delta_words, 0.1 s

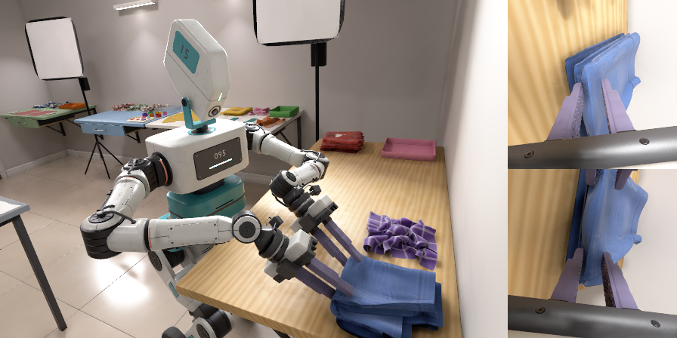R 150 530 535, 76 63 -15, 58 -76 -29, 28. L 204 529 638, 60 63 -50, 57 -77 -29, 28. Base. Camera 1369, -3 38 92, 100 8 0

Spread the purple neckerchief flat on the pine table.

R left 17 up 7 away 8 L left 17 up 6 away 8
